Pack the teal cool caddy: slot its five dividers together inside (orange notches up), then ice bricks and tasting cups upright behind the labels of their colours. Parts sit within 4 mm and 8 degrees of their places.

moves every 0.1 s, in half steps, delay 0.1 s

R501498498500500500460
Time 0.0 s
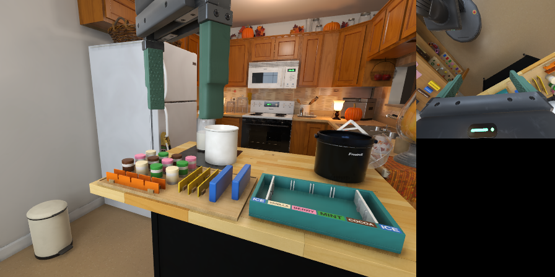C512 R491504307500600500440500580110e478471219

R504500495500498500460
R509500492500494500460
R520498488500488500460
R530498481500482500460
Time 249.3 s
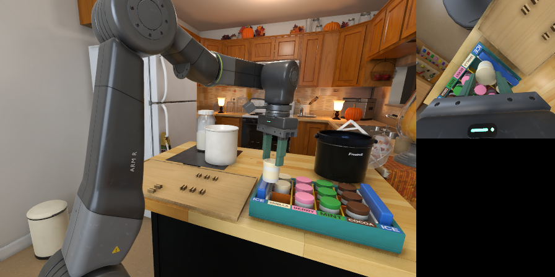C512 R547547386499600500464500593046e471473337

R516522487
R502512497
R498502499
R498496499501500498500
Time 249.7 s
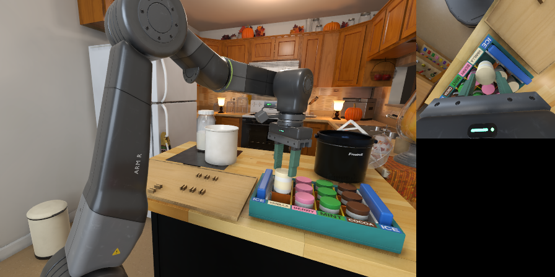C512 R552552382499600500464500593046e474474338

hold
R498500499
R497508500
R496520502
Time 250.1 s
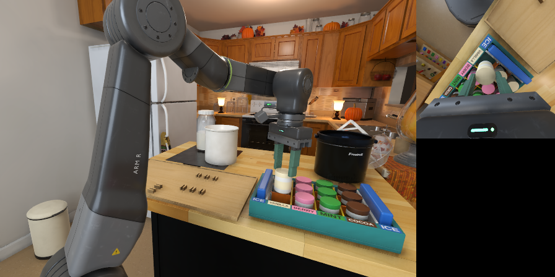C512 R552552382500600500464500593046e474474338

R496538502
R497552500
R500550500
R498540499
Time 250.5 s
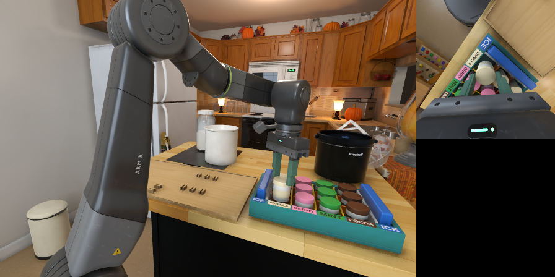C512 R552561383500600500464500593046e476474339

R498528499
R498518499500500500511
R498508499
R498502499
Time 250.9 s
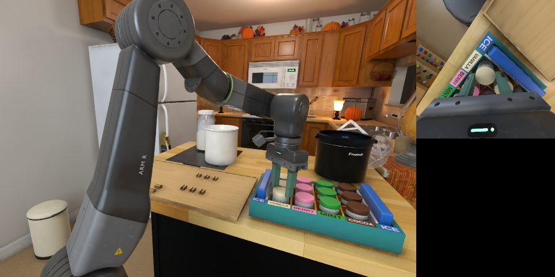C512 R552567383500600500464500593046e477475340

hold
hold
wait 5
R497498500
hold
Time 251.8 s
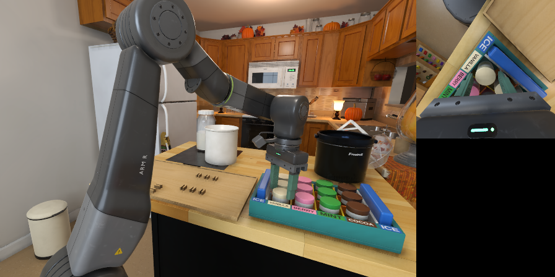C512 R552567383500600500464500593057e477475341

hold
hold
R497488500
R497476498
R489460489
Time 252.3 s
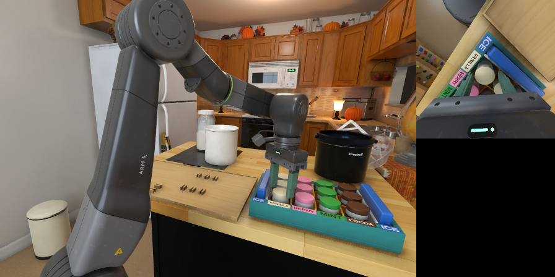C512 R552566383500600500464500593057e477475340

R479446478500500500540
R464436462500500500540
R451432449500500500540
R446432442500500500540
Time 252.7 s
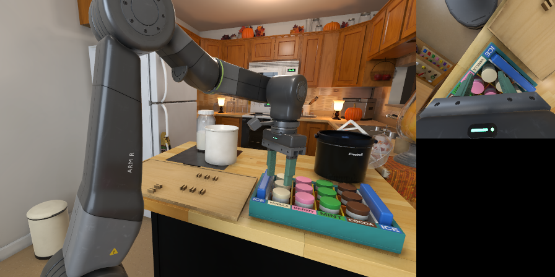C512 R545552375500600500464500593057e466471331

R448434444500500500540
R454440451500500500533
R461452459
R474468472
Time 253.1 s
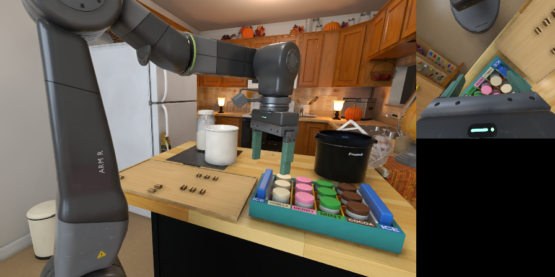C512 R535540365501600501464499593097e456469322

R485480483
R493490492
hold
hold
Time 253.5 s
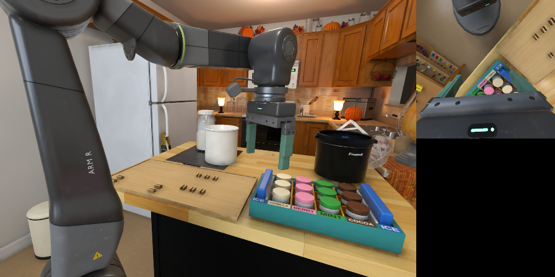C512 R532536362500600501464500593110e451469319

hold
hold
hold
hold
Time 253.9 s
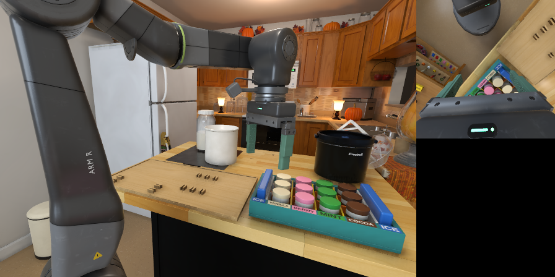C512 R532536362500600501464500593110e451469319

hold
R500500500
hold
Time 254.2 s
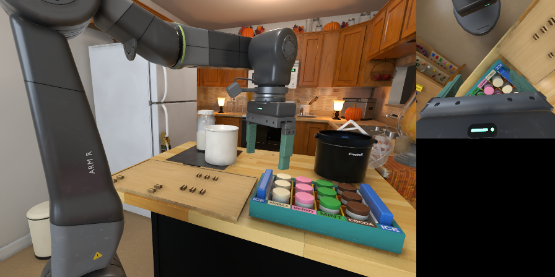C512 R532536362500600501464500593110e451469319

hold
R500500500
done
